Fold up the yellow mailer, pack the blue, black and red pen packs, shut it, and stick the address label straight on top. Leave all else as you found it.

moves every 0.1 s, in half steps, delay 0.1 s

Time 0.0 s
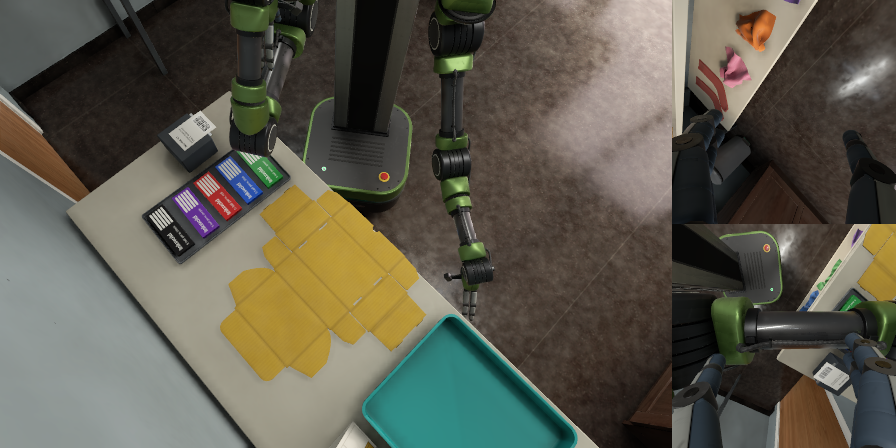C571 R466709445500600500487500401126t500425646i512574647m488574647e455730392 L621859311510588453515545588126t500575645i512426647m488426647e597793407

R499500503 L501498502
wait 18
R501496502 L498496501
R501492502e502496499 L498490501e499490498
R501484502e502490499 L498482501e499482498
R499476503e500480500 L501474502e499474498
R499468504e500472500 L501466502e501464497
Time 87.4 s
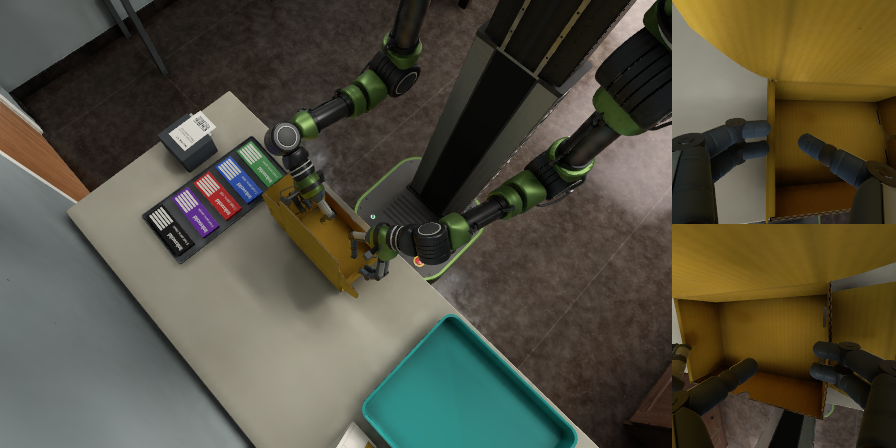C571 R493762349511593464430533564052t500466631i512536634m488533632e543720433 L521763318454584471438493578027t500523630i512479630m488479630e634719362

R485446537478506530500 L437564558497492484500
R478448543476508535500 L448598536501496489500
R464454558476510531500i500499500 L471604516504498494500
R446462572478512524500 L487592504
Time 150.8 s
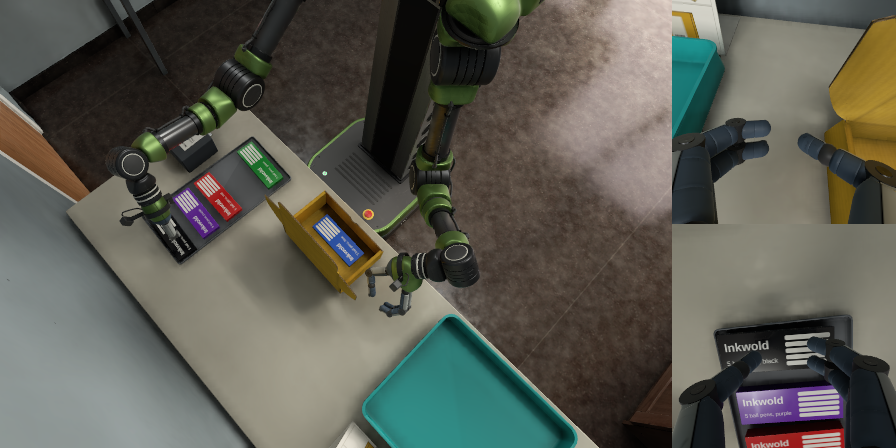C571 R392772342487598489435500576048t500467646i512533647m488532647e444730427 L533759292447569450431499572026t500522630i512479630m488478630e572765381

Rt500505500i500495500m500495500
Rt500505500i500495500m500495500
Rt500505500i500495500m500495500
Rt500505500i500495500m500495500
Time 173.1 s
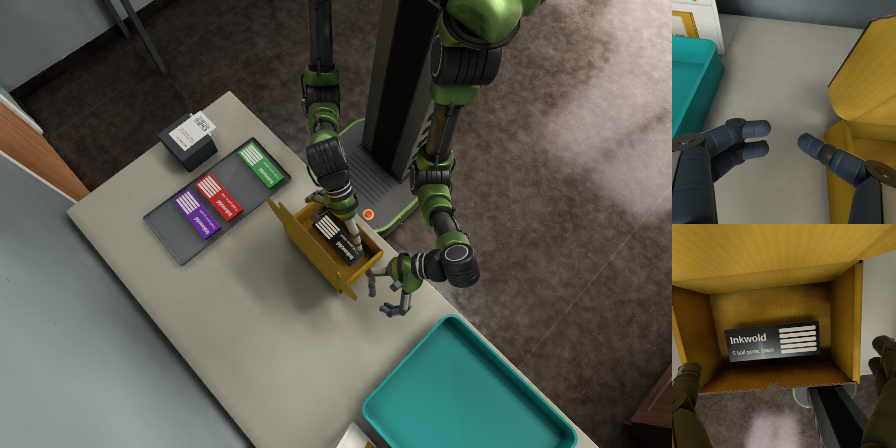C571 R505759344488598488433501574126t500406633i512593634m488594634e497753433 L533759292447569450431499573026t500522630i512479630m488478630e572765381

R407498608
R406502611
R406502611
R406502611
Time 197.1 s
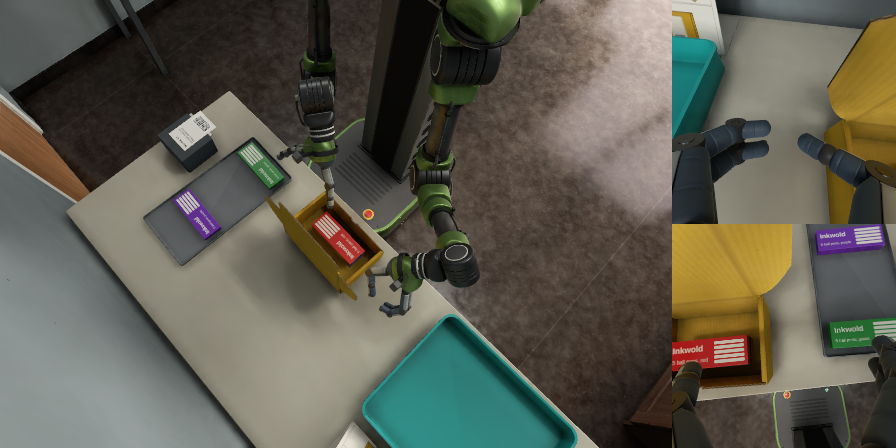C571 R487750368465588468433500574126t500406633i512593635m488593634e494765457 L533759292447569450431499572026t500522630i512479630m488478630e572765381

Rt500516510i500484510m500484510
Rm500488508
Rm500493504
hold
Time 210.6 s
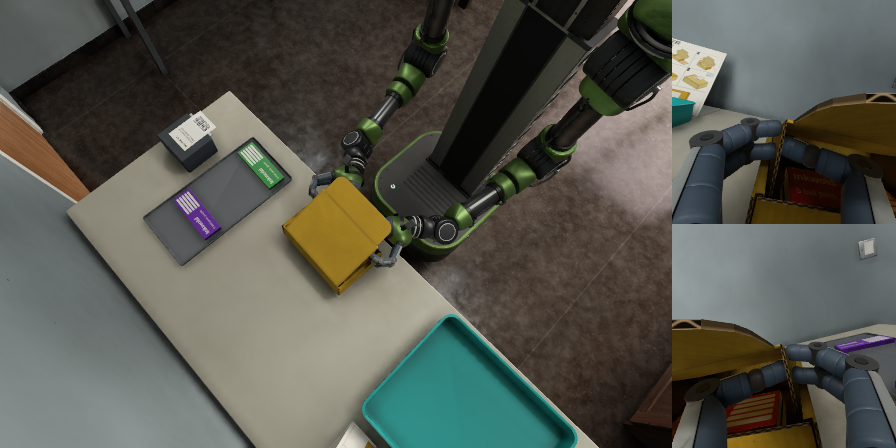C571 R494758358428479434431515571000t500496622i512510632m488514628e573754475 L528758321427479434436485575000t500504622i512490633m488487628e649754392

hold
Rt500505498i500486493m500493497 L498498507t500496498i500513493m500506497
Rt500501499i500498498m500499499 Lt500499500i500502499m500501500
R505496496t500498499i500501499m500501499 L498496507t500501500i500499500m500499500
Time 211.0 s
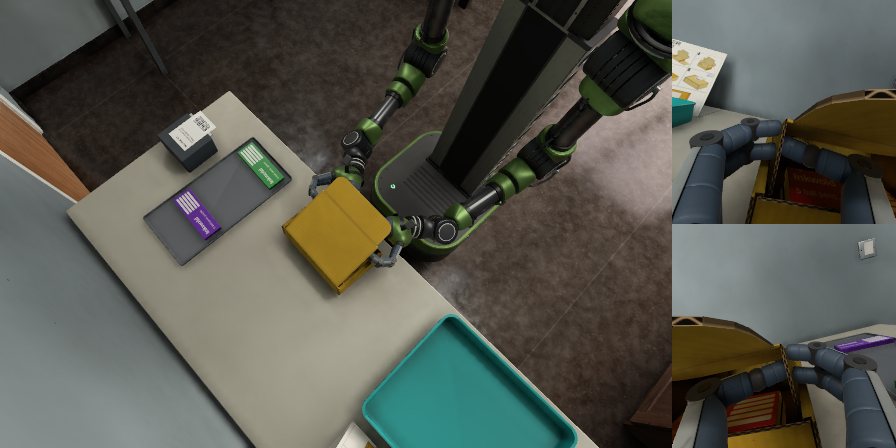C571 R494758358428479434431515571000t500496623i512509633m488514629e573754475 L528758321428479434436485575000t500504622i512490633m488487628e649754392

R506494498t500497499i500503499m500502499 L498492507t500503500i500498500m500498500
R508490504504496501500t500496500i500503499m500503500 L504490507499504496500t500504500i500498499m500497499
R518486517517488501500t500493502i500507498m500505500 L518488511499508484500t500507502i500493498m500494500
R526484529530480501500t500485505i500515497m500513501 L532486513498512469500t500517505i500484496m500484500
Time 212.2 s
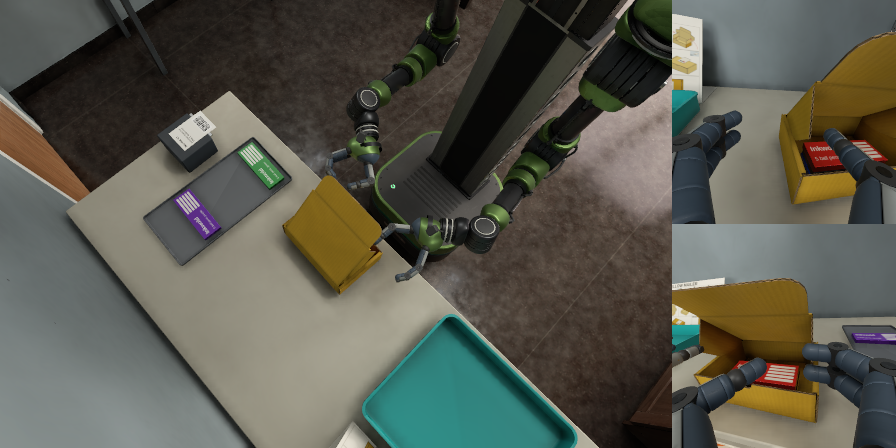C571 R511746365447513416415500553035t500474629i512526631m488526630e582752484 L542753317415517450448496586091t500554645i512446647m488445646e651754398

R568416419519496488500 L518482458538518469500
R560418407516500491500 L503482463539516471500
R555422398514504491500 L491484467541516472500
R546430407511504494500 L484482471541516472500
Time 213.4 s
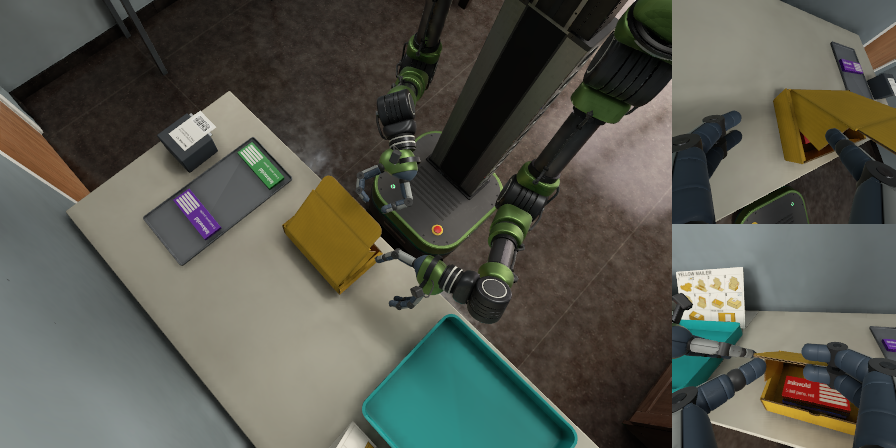C571 R528725341451533419415500552035t500474629i512525631m488526630e567754462 L539747302430571505463457582092t500555645i512446647m488446646e625746355

L468478487544508475500
L465476490544508475500
L464476493544506475500
L455478504541506476500
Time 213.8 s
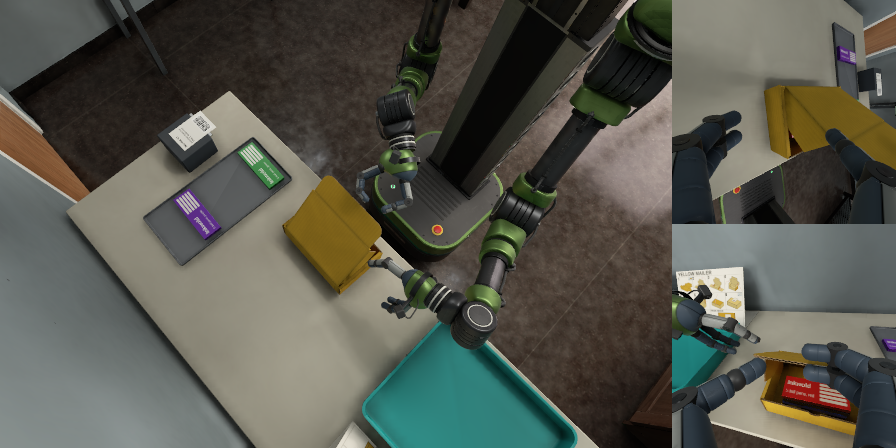C571 R528725341451533419415500552035t500474629i512525631m488526630e567754462 L534744300441576527460443571092t500555645i512446647m488446646e617737343

L442484527536504480500
L426492556529502484500
L413500583
L423512594
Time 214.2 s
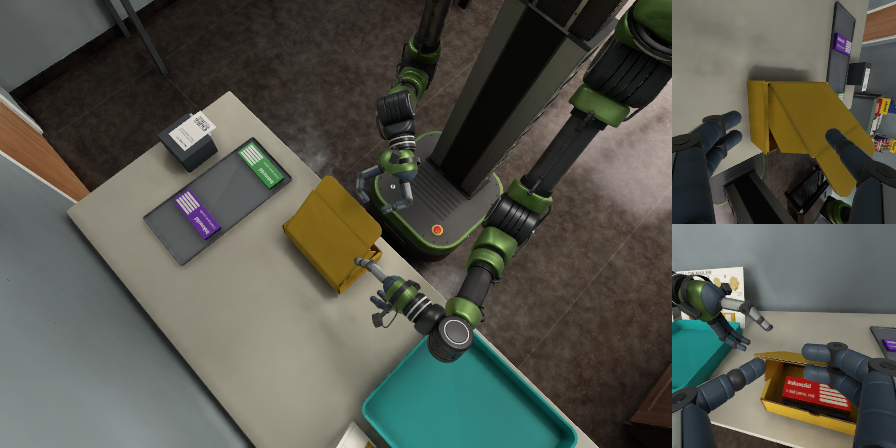C571 R528725340451533419415500552035t500474629i512525631m488526630e567754462 L526742303450574545454434560092t500555645i512446647m488446646e609730338

L463532588502500499500
L505546574
L531550557
L536542545
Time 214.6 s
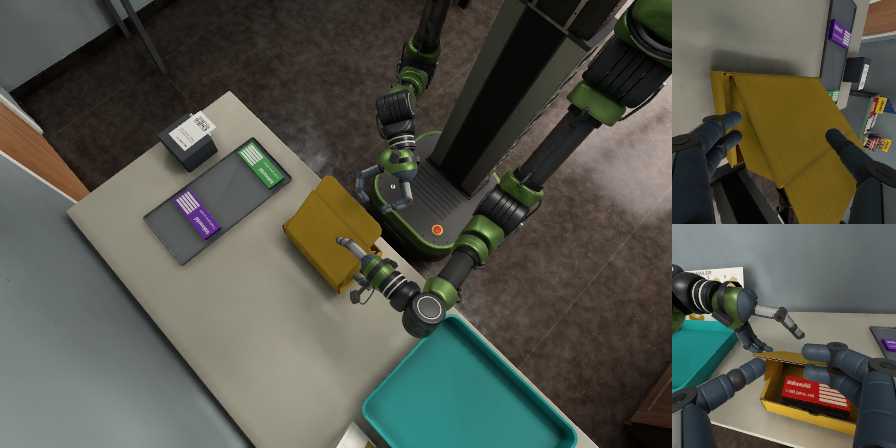C571 R528725341451533419415500552035t500474629i512525631m488526630e567754463 L517746317452574547453433557092t500555645i512446647m488446646e607734345

L526526527
hold
hold
hold
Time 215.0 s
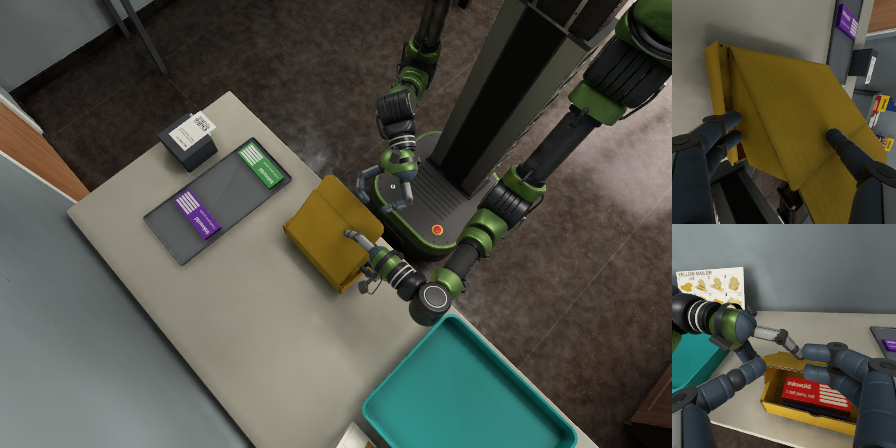C571 R528725341451533419415500552035t500474629i512525631m488526630e567754462 L522751322452574547453432557093t500556645i512446647m488446646e611739350

hold
R500502500 L508508510
R497506499 L512516517500498500500
R497510499 L512522517
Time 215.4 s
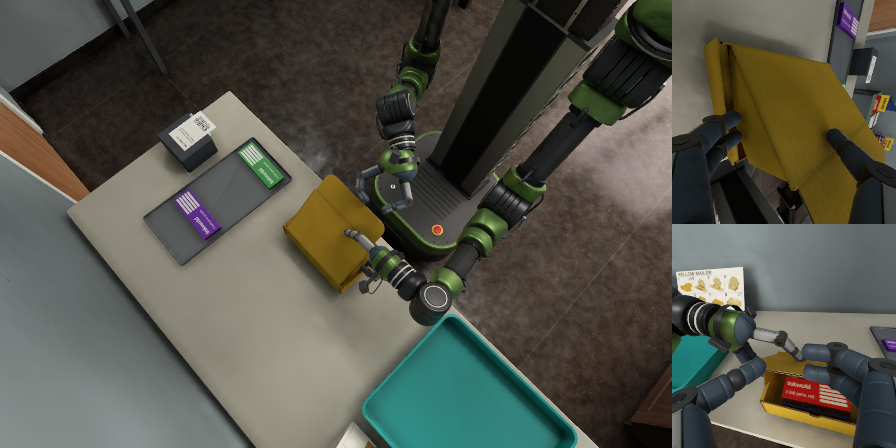C571 R528725340451533419415500552035t500474629i512525631m488526630e567754462 L522752322452573548453432557093t500556645i512446647m488446646e612739350

R497512499 L508524512
R498520501498498501500 L502526508
R499530503 L502532506
R500550506496498501500 L500530506m500497501
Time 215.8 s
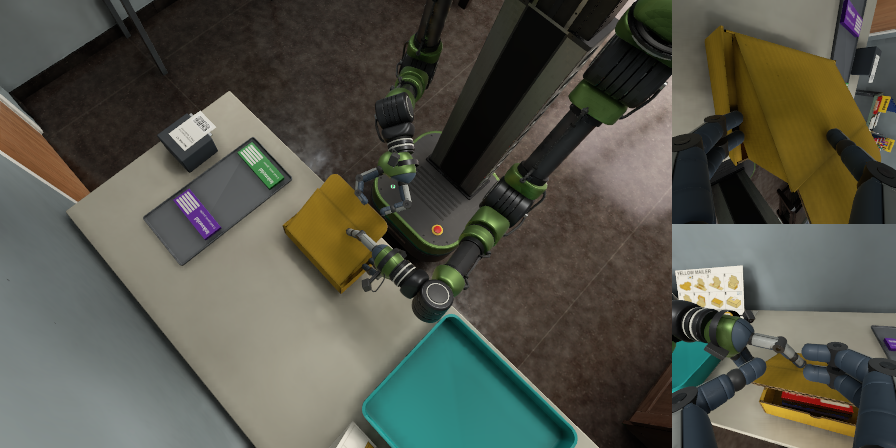C571 R528727340451532419414500552035t500474629i512525631m488526630e567754463 L523754323451574547453433557090t500557645i512449647m488450646e614741353

R506568511 Lt500497501i500495500m500494501
R517590520 Lm500491501
R526606529 Li500490500m500488501
R532622534 Lt500499500i500489500m500486501
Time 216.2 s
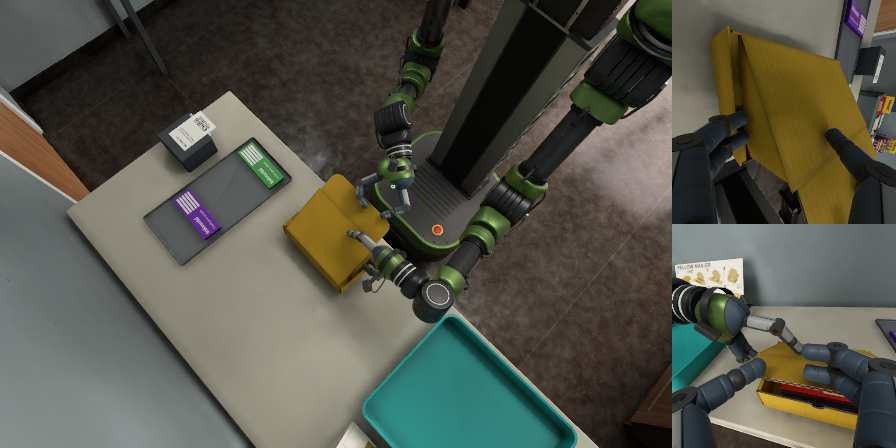C571 R529738342452531418414500551035t500474629i512525631m488526630e569754469 L524755323452575546452434558084t500555646i512453647m488454646e613741352

R531632532m500499501 Li500487499m500484500
R523634524 Lt500501499i500486499m500483500
R514628517 Li500485499m500481500
R508612510 Lt500501500i500484499m500480499
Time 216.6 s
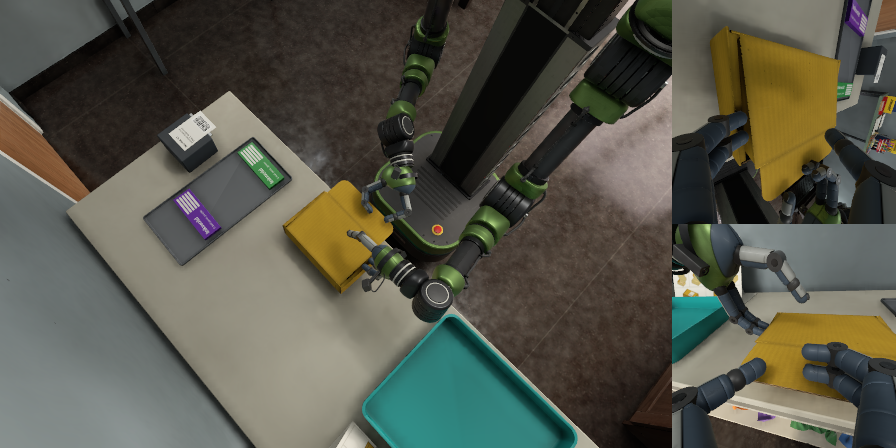C571 R534759346451531418414500551034t500474629i512525631m488525631e573753481 L524755323452575545452434558085t500555646i512452647m488453646e613741352

R504598507 Li500483498m500479498
R504588505 Li500483498m500478498
R503576503 Li500482498m500477498
R500554500 Li500482498m500477498
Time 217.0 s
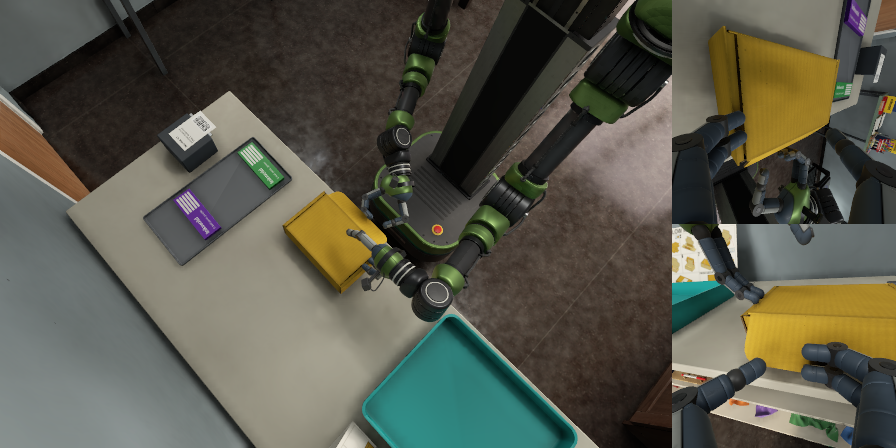C571 R535774348451531418414500551033t500474629i512525631m488523630e574753484 L523755324452575545452434558088t500556646i512450647m488451647e613741352

R497530497m500502501 Li500481497m500476497
R494514494 Li500481497m500475497
R493504492 Li500480497m500474497
R487492487503500497500i500502502 Lm500474496
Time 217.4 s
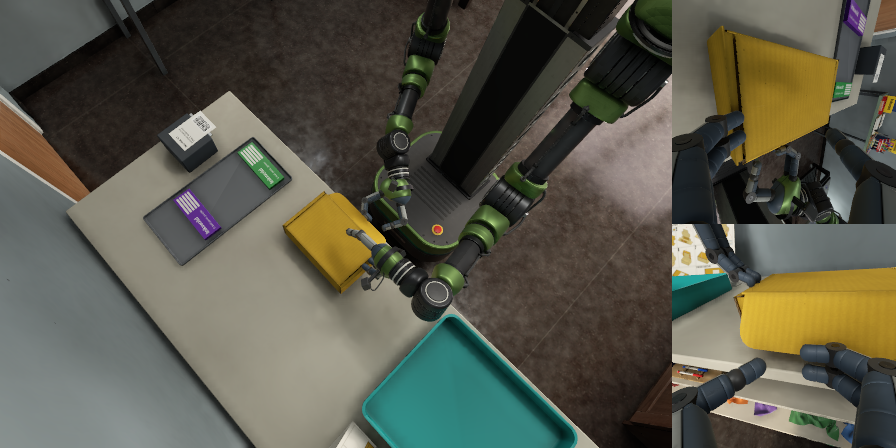C571 R535779348451530418414500551033t500474629i512523629m488525631e574753484 L523755324452575545452434558089t500556646i512449647m488450647e613741352

R484480482505502496500i500503502 L499528504m500473496
R477460476505506496500i500503503 Li500480496m500473495
R474444471505510496500i500504503 Lm500472495
R474434473505510496500i500505503 Li500479496
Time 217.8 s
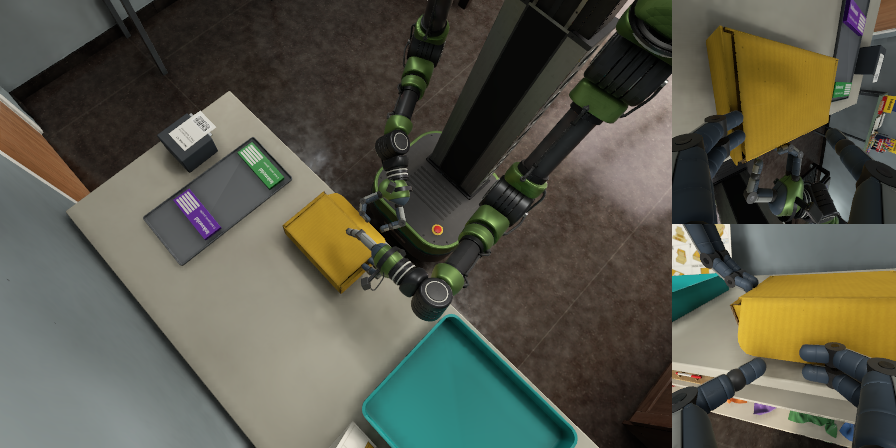C571 R533776346450533420415500553033t500474629i512523629m488525631e573753482 L523754324452575545452434558090t500556646i512448647m488449647e613741352

R477430474505508496500 Li500480496m500471494
R480434477505504496500i500503502 L501530504506498500500i500481496
R478444478507504496500 Lm500471493
R477462476513504489500 Lm500470493
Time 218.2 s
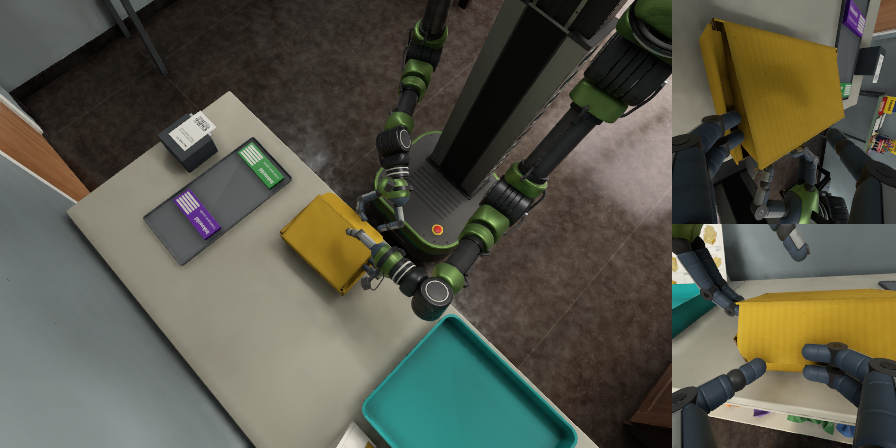C571 R530766343447536423417500556034t500474629i512525630m488525631e572754478 L523754324452575545452434558091t500556646i512446647m488448647e613741352

R474480473520508485500i500503503
R469490470527506481500 Lm500469492
R466492467529506480500
R470492474522502484500
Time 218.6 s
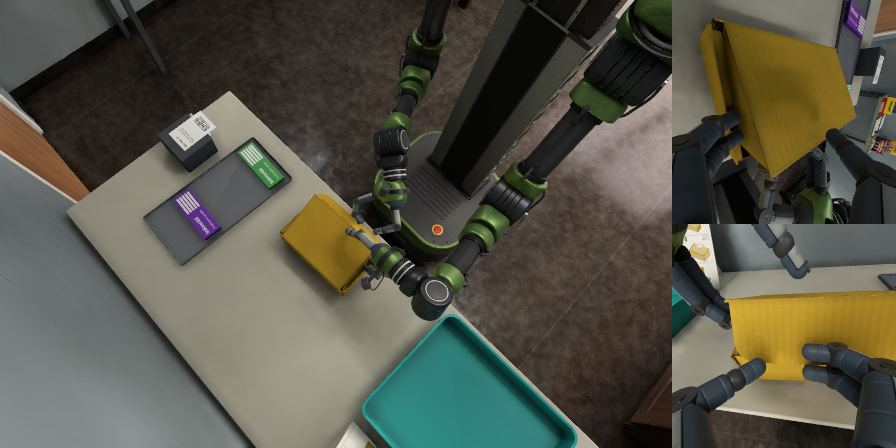C571 R527763340448548429419500559034t500474629i512525631m488525631e570754470 L523754324452575545452434558092t500556646i512445646m488448647e613741352

Lm500468492
hold
Ri500504502 Lm500467491
hold
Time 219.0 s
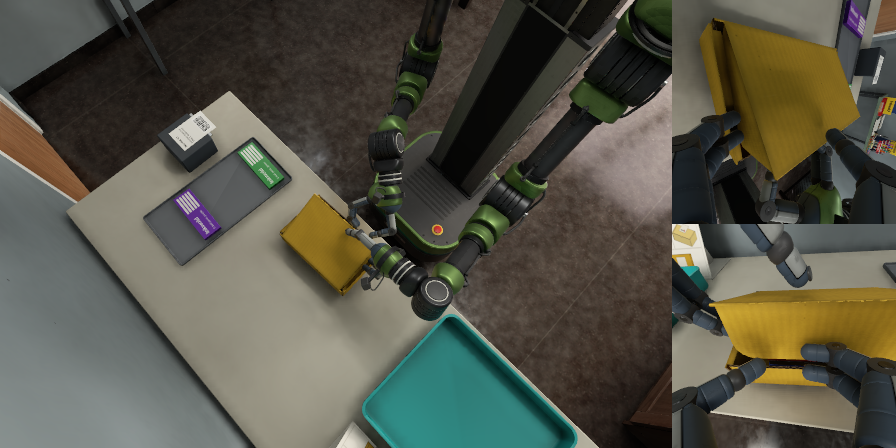C571 R525763338451556433419500559034t500474629i512524631m488525631e567754463 L523754324452575545452434558092t500556646i512445646m488448647e613741352

hold
R494498494i500505502 Li500482497m500466491
Lm500466490
R491498492
R491498492i500505502 Li500483497m500465490
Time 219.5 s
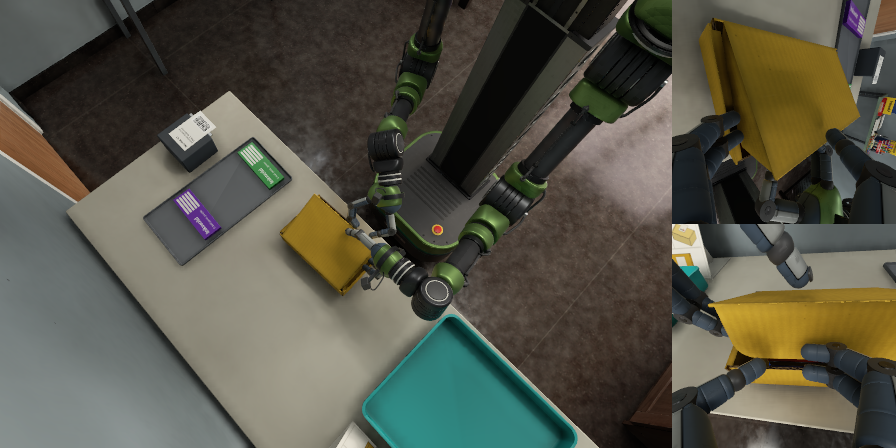C571 R524763337451556433419500559034t500474629i512525631m488525631e567754463 L523754324452575545452434558092t500556646i512445646m488448647e613741352

hold
R494498494i500506502
Lm500464489
hold
hold
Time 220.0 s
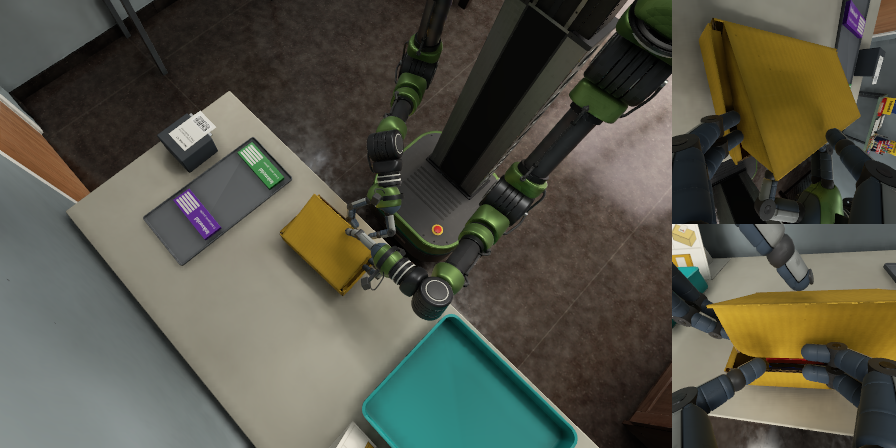C571 R524763337451556433419500559034t500474629i512525630m488525631e567754462 L523754324451575545452434558092t500556646i512445646m488447647e613741353

L499534509495500491500
L494538513483500480500i500484498m500463489
L490542516474498471500
Ri500505503 L490544516471498468500
R498498501 L492544513468496466500i500485498m500463488
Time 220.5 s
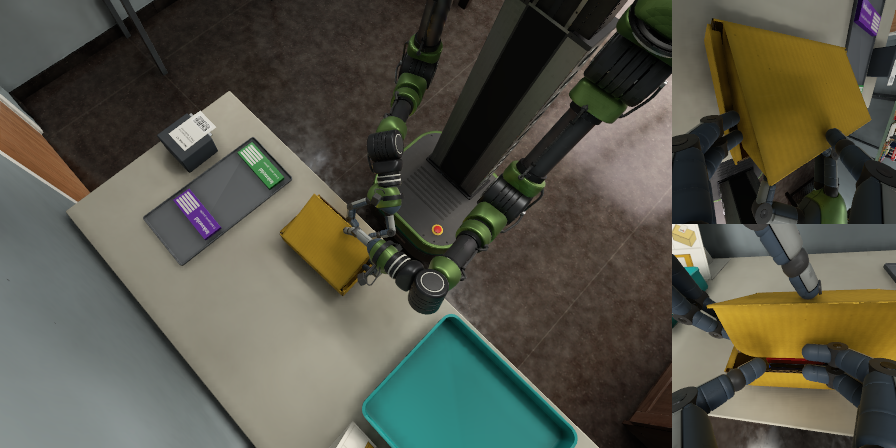C571 R524763337451556433419500559034t500474629i512525630m488525631e567754462 L522755325458582538447444563093t500556646i512444646m488447646e611740354

R501496504 L494544513468496466500t500499500i500486498
R513494513 L498540507474498473500i500492499m500479495
R525488526i500503502 L503534501480498477500t500494501i500503501m500500501
R546474546 L506526498481498481500t500493501i500507501m500508502
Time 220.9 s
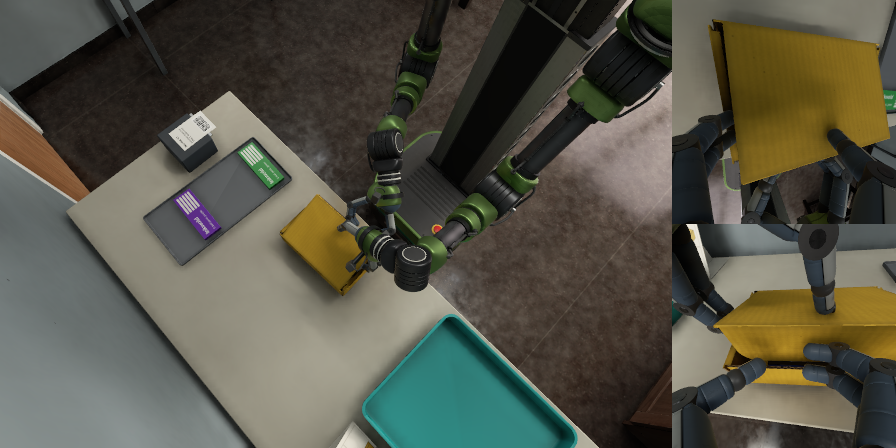C571 R524763338451556433420500559035t500474629i512527631m488525631e567754463 L520758327473594521437467570099t500557645i512441647m488442645e607740356

R561464564501500502500i500498499 L506520498479498480500t500492501i500506501m500508502
R548462562506496513500i500496498 L504516501476498476500t500491500i500505500m500507501
R522466550512490525500i500496498 L505514503472498473500t500491500i500505500m500506501
R498474534520486536500 L503512503470498474500t500494500m500504500
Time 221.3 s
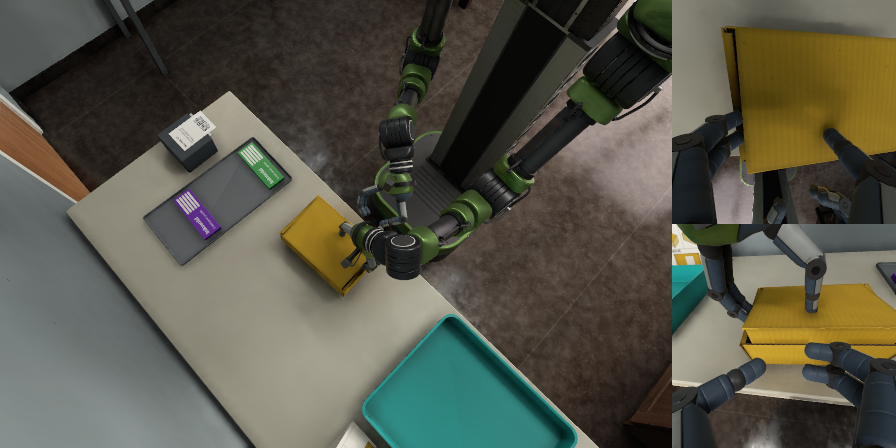C571 R532759346450556433419498559035t500474629i512527632m488525631e570754472 L521760326485598509433483573085t500552646i512448647m488451647e604739358

R488480527522484541500 L503510501470498474500i500504500m500504500
R485482524522484543500 L501510502473498475500t500503500i500497500m500495500
R487482523522484541500 L501512502476498478500t500509500i500493500m500491500
R491486518516488530500 L501510502482498485500t500510500
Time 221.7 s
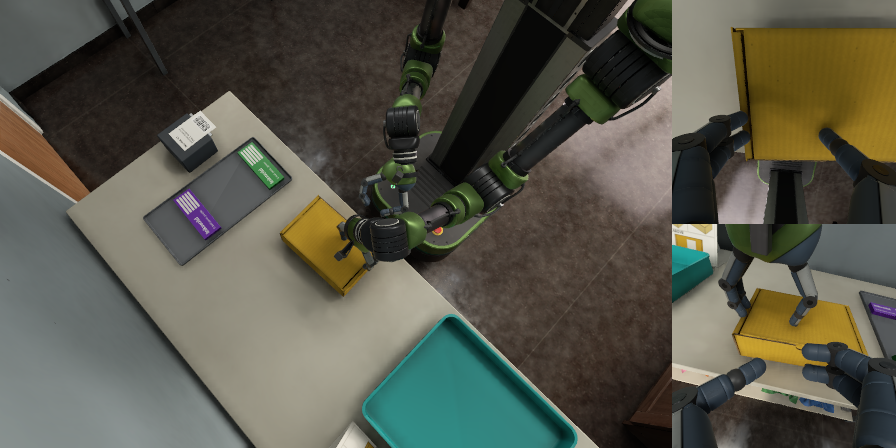C571 R531755351444552435418475551034t500474629i512525631m488525631e570754473 L521762326500600493432504573077t500548646i512452647m488454647e600738361

R495492510 L501510502t500510500
Lt500510499
Lt500510499
Lt500510499
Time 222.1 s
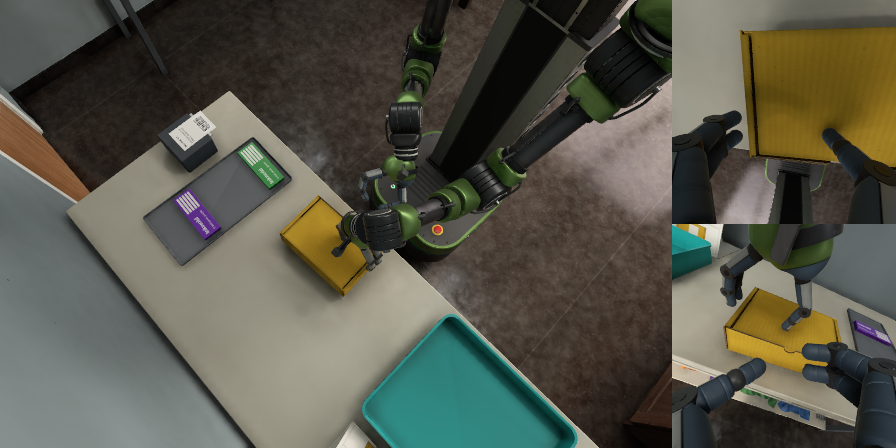C571 R530753353441548435419461544034t500474629i512525631m488525631e570754473 L521761326505599487432513572088t500552646i512446647m488446647e598737361

Lt500511499
Lt500511499
Lt500512499
R498502501
Lt500513499
hold
Lt500513498
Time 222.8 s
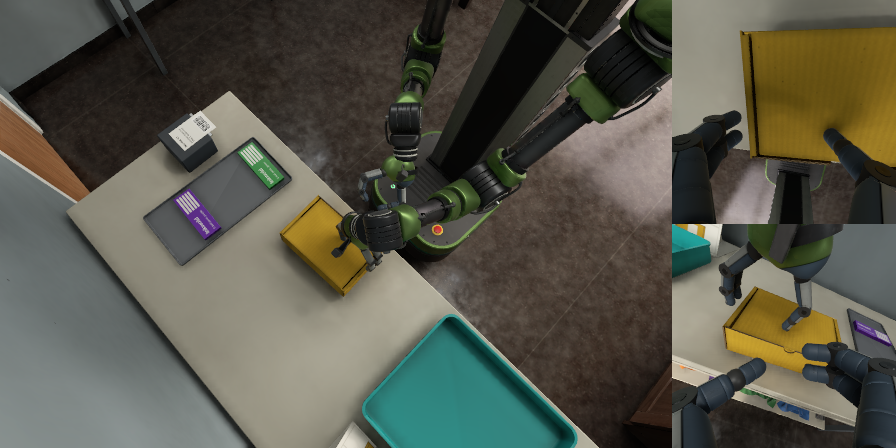C571 R530753353441548435419461544034t500474629i512525631m488525631e570754473 L521762325505599487432512572091t500554646i512446647m488446647e598737361

hold
R499500503
hold
R496496506504498507500 L499504504t500493501i500507500m500508500
R491492511511494520500 L499488504t500488500i500510499m500511498
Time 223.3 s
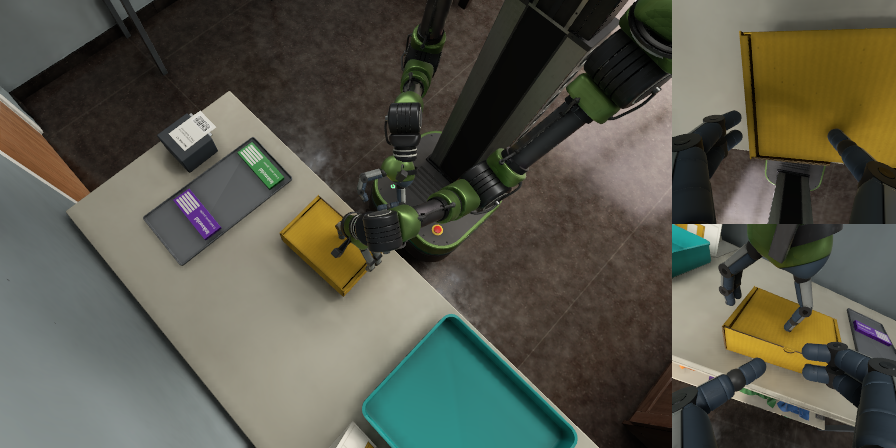C571 R529753353441548435419461544034t500474629i512525631m488525631e570754473 L521762325505599488432512572095t500558645i512446647m488446647e598737361

R487486519517488532500 L505458503t500487500i500510498m500512496
R487482523521484539500 L516418497t500487496i500511491m500512489
R485480526522484543500 L522408495t500488488i500513485m500513485
R485480526522484543500 L518432496t500487485i500512486m500511488
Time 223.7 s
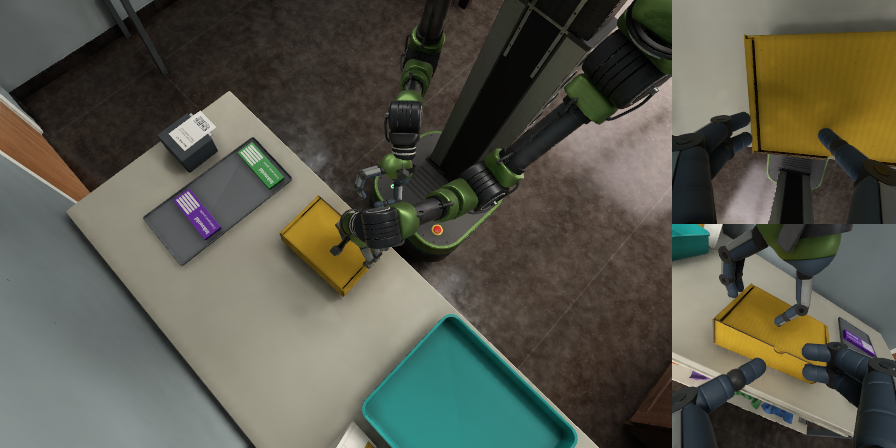C571 R527752355438545436423447537034t500474629i512525631m488525631e570754473 L521757326506599486432514572069t500545644i512458644m488460642e597736361

R485482524523484545500 Lt500489488i500509492m500503494
R485482524522484543500 L504488501t500496494i500503497m500503498
R482482523522484543500 Lt500497498i500503499m500502500
R483482525522484543500 Lt500499499i500503499
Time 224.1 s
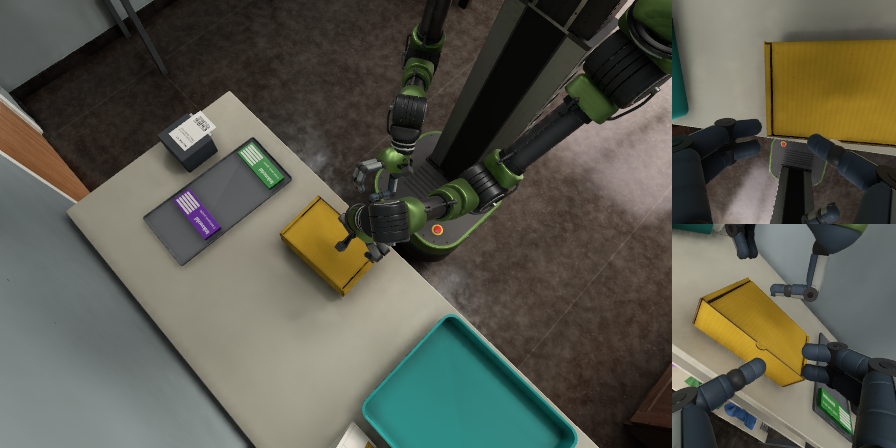C571 R525748359434537435436426523034t500474629i512525631m488525631e571754474 L524749325506599486432514572044t500531630i512471631m488470631e596735359

R483482525523484545500 Lt500496498i500505499m500504499
R485482524523484545500 Lt500498500i500501500m500501500
R485482524522484543500 Lt500495499i500503500m500504499
R483482525522484543500 Lt500500501i500498500m500499500
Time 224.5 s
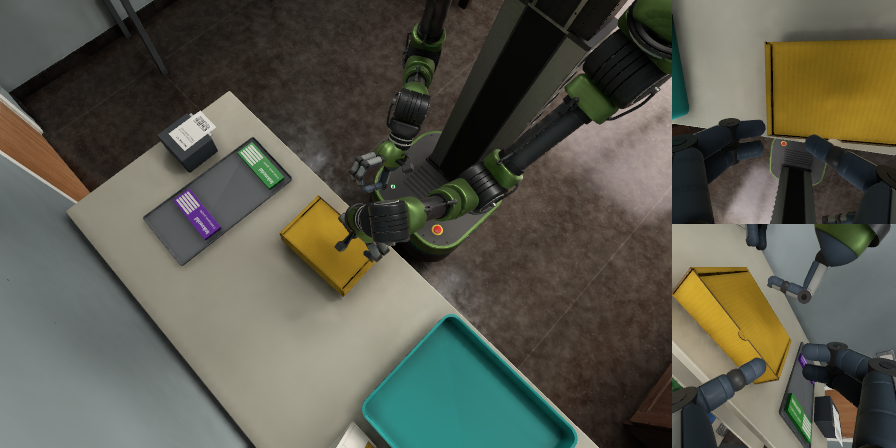C571 R522746363432529432455411507034t500474629i512525631m488525631e571754475 L524748325506599486432515572038t500529628i512474630m488473630e596735359

R483482526522484543500 Li500498501
R483482526523484545500 Lm500498501
R486484521521486537500
hold
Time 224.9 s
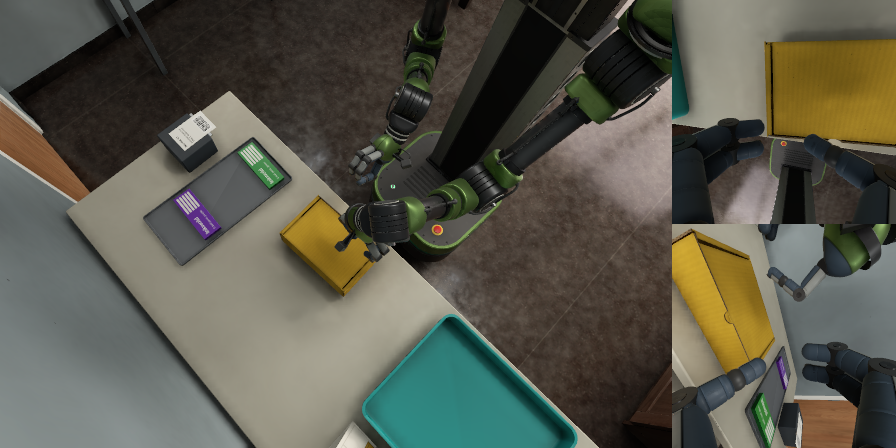C571 R519743366433521429477403493034t500474629i512525631m488525631e572754478 L524749325506599486432515572038t500528629i512473631m488473630e595735359

R496494508
hold
hold
hold
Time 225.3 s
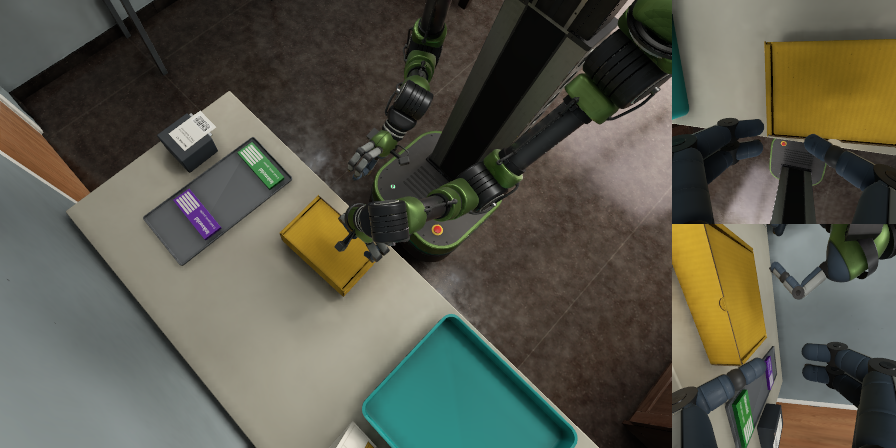C571 R517741368433519428488402486034t500474629i512525631m488525631e572754480 L524749325506599486432515572039t500528629i512473631m488472631e595735359

hold
hold
R503498501
R504498501
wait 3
R466502524t500504500i500496500m500496500 L490502489510498511500
R427506547501502497500t500505498i500496499m500496499 L478504478522498522500
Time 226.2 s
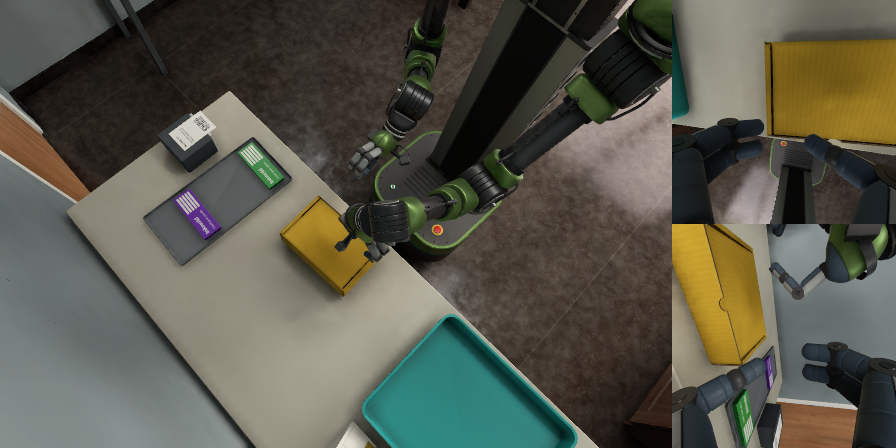C571 R518741368433518428488402486034t500474629i512525631m488525631e572754480 L524749325506599486432515572039t500528629i512473631m488472631e596735359

R396508567503502497500t500503500i500497500m500497500 L469508468533496531500
R384510576505502496500t500505497i500495498m500496498 L464508466536496534500
R382510578505502496500t500510495i500492497m500492497 L463510464537494536500
R380510579505504496500t500499501i500500501m500500501 L463510464537494536500
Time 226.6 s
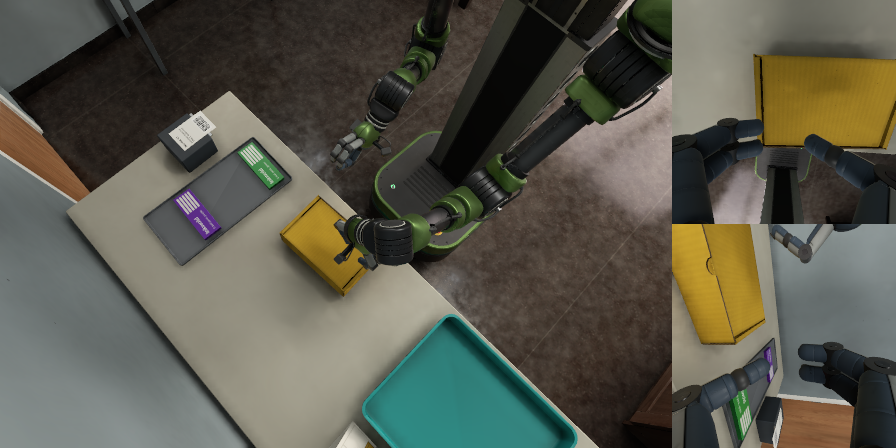C571 R504742376433521428486402485026t500478628i512521630m488521630e575753481 L519750321493600500430495571039t500529629i512472631m488472631e597734355

R380508579505504496500i500503502 L465510463538494538500
R380510579505504496500i500504502m500504502 L465508465537494536500
R380510579505504496500i500502500 L477506474528494527500
R381510581
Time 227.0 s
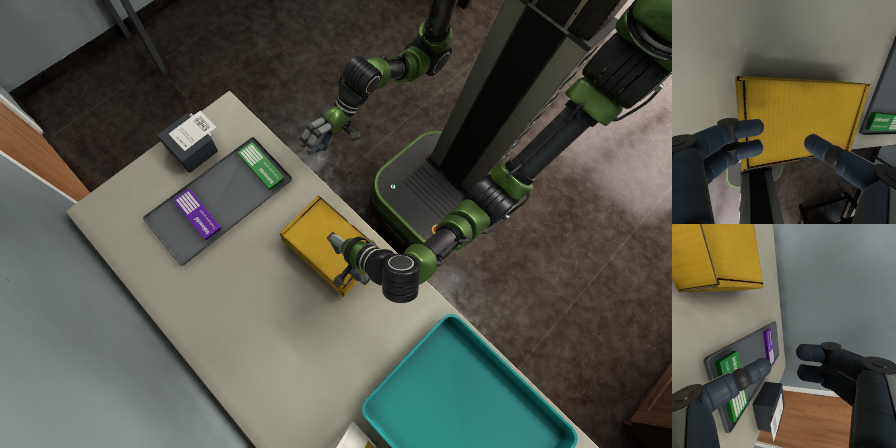C571 R485744388433524430484403482025t500478629i512521631m488520631e576754476 L512751316474594520432467565039t500529629i512472631m488472631e600732349

R381508581505504496500
R381510581504504494500 L500498500501500502500
R380508579 L501498502
R380510579504502494500
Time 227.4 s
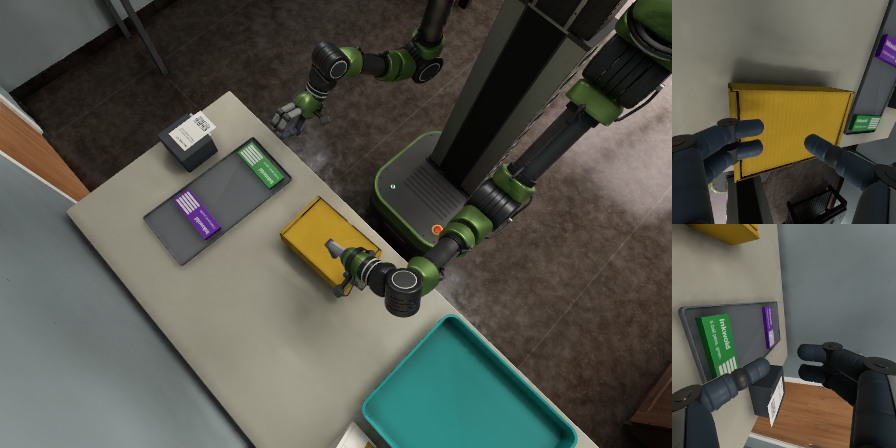C571 R466746400433527431481404480027t500478629i512521631m488521631e568754470 L511752314467591526433458562039t500529629i512472631m488472631e601732347

R380510579505502496500
R380510579505504496500
R382508578505504496500
R382508578505504496500
